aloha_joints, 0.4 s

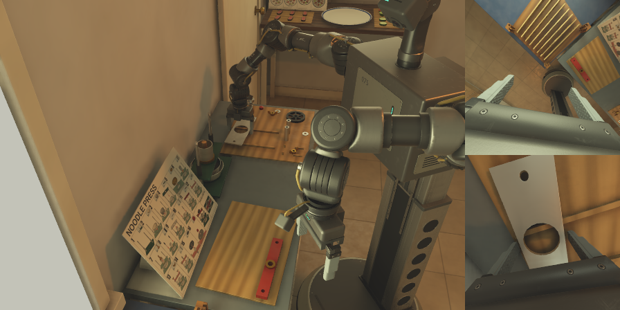R joints 72 77 -125 73 -39 9 39, 316 -689 26, 0 0 -100, -80 60 0, 97. L joints -39 142 44 94 -78 37 134, 517 391 472, 0 0 -100, 0 -100 0, 110. Torso joints 831. Base. Camera 831 888 1168, -22 -76 -61, -95 31 -4
[-0.683, 2.477, 0.763, 1.646, -1.355, 0.643, 2.342, 1.00, 1.260, 1.344, -2.175, 1.281, -0.672, 0.161, 0.685, 0.89, 0.831, 0.000, 0.000, 0.000]

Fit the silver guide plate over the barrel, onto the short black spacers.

[-0.682, 2.477, 0.763, 1.646, -1.356, 0.643, 2.342, 1.00, 1.269, 1.350, -2.172, 1.288, -0.683, 0.156, 0.681, 0.67, 0.831, 0.000, 0.000, 0.000]
